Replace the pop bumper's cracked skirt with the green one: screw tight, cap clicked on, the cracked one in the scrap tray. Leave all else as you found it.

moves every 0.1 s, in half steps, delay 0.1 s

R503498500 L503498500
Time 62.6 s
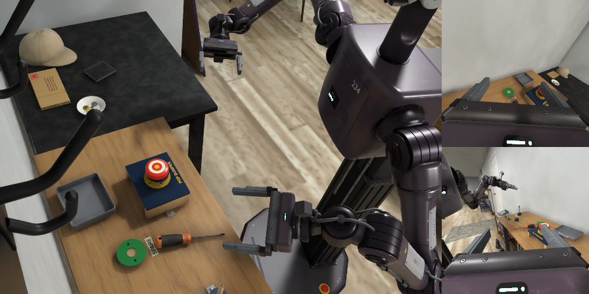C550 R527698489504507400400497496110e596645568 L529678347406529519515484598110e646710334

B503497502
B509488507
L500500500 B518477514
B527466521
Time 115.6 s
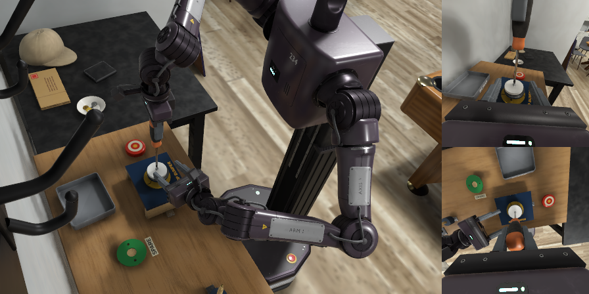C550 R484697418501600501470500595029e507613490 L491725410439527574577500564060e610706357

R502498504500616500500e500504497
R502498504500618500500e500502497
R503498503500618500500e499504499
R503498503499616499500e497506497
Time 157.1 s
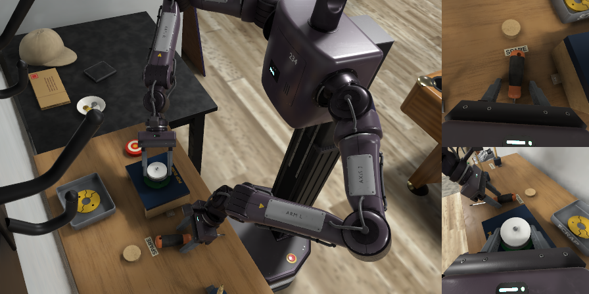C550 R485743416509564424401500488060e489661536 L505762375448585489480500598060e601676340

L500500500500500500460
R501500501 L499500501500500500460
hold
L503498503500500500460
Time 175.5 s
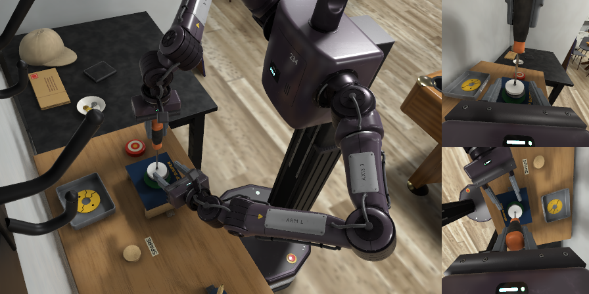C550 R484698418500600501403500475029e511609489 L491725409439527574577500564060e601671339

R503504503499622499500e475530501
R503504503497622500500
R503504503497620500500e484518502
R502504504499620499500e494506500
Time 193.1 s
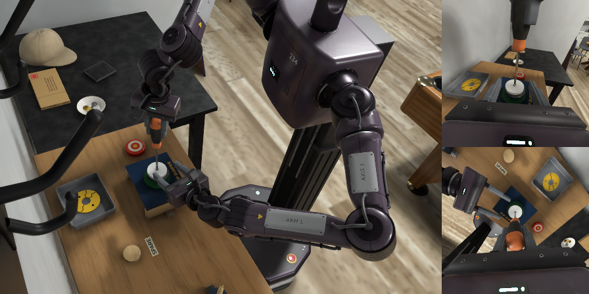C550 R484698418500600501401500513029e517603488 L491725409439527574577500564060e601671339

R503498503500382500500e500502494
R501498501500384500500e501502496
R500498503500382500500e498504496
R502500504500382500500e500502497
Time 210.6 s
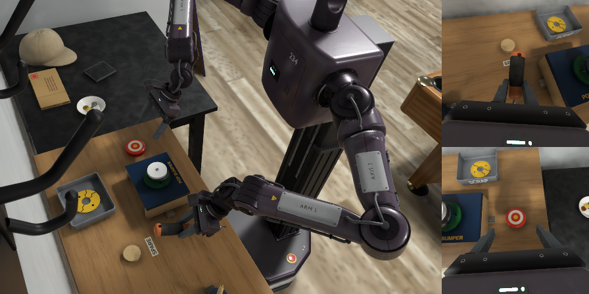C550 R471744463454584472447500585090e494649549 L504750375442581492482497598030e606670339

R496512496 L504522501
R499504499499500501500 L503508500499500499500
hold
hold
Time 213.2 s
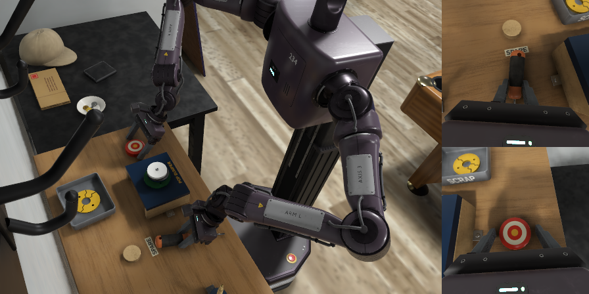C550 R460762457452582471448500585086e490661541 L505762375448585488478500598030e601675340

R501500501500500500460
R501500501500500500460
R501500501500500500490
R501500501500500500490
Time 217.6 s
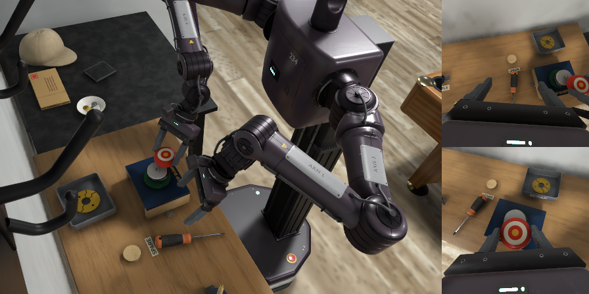C550 R488731423466583455421500561067e487647520 L505712375448585488478500598101e598660338

R482512478
R494518494
R500520503
R503518503
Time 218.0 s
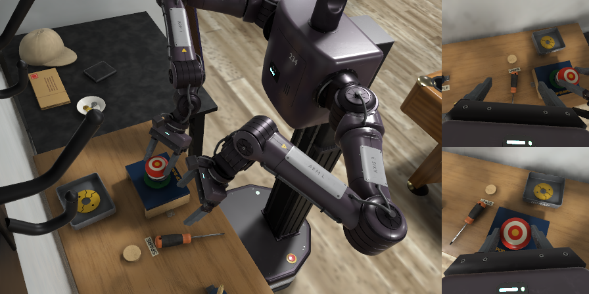C550 R483734417466583455421500561067e487649515 L505712374448585488478500598101e598660338

R503516503
R503514503
R502518504
R502524504
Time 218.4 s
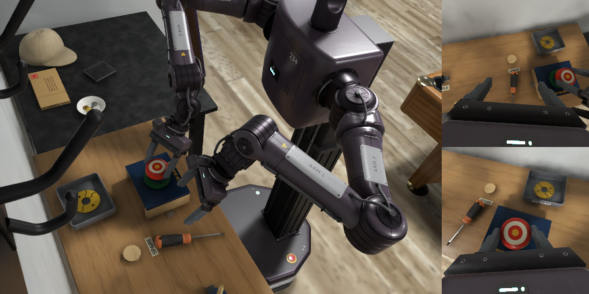C550 R483736417465582454421500561067e486651515 L505712375448585488478500598101e598660338

R502528504 L499500501
hold
R502528504
hold
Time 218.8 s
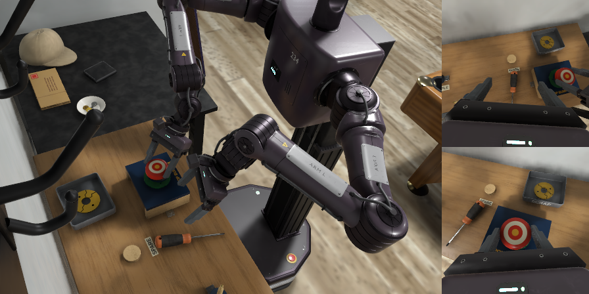C550 R483737417464581453421500561067e486651516 L505712375448585488478500598101e598660338

hold
R503518503
R503510503e501494490
R503500503
R503494503
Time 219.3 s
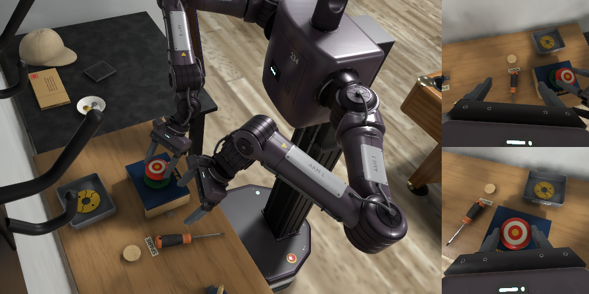C550 R483737417465582454421500561067e487650515 L505712375448585488478500598101e598660338

R503492503
hold
R503492503499500501500
hold
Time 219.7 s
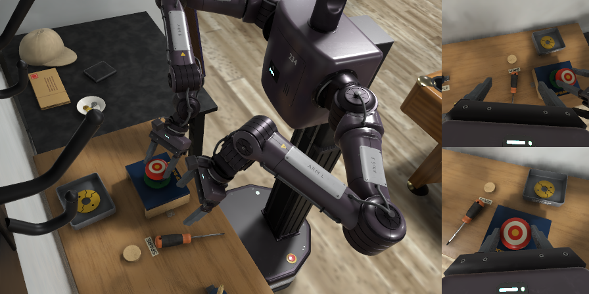C550 R483737417466583455421500561067e487650515 L505712374448585488478500598101e598660338

hold
R503496503
R503498503499500501525
hold
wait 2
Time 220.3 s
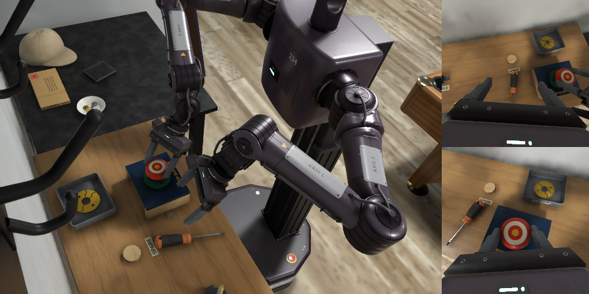C550 R483737417466582455421500561067e487650515 L505712375448585488478500598101e598660338

R503500503
hold
hold
R502496507
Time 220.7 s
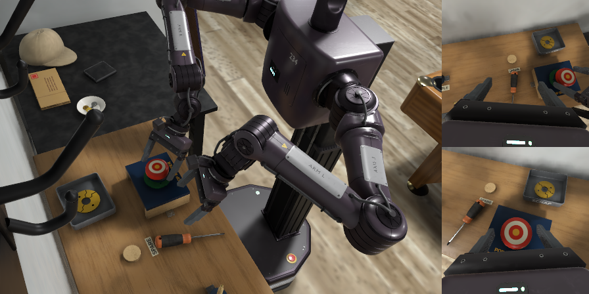C550 R484737417465582455421500561092e487650515 L505712375448585488478500598101e598660338

R504490510
R510476515
R516464521
R521452528
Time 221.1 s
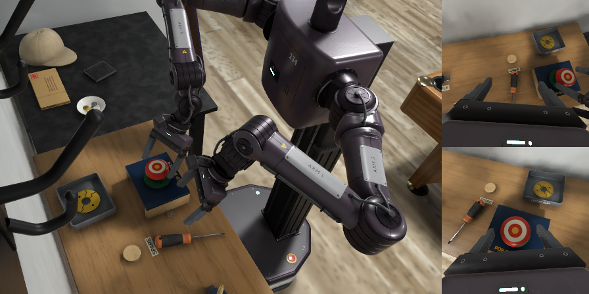C550 R485734418465582455421500561092e487648516 L505712375448585488478500598101e598660338

R525442532500500500512
R529432536
R531424540
R531418540e515450534
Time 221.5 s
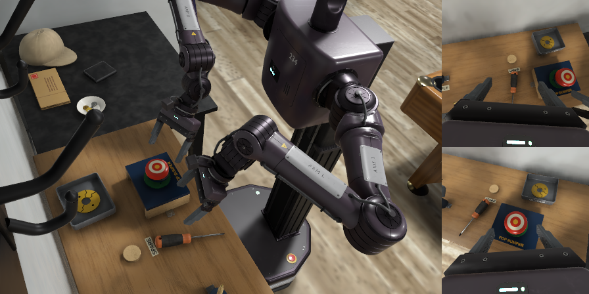C550 R490722425465582454421500561092e488642523 L505712375448585488478500598101e598660338

R531414540
R528422537
R525436532
R516458521
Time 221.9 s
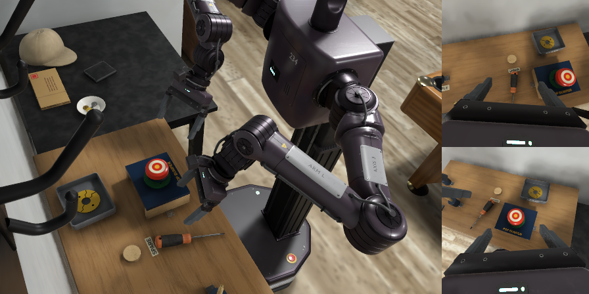C550 R496704433465582454421500561104e491632531 L505712375448585488478500598101e598660338

R509480511
R503492506
hold
hold
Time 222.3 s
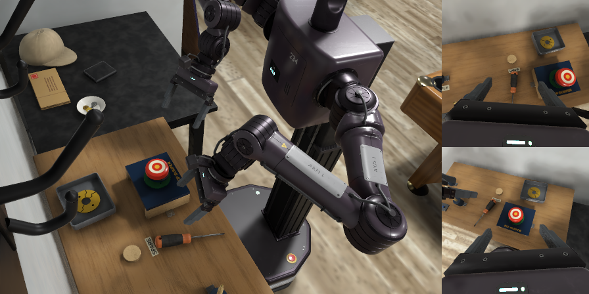C550 R498698436465582455421500561104e493629533 L505712375448585488478500598101e598660338

hold
hold
hold
hold
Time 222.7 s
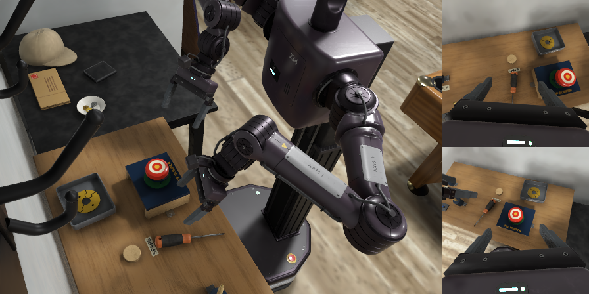C550 R498698436465582455421500561104e493629533 L505712375448585488478500598101e598660338

hold
hold
hold
hold
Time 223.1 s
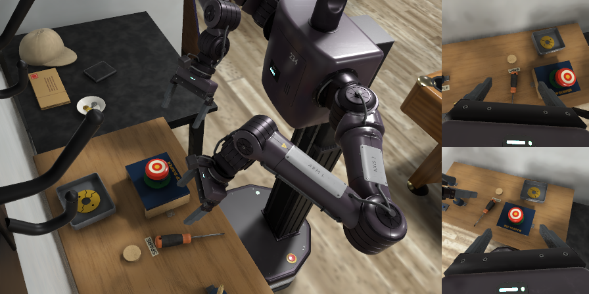C550 R498698436465582455421500561104e493629533 L505712375448585488478500598101e598660338

done
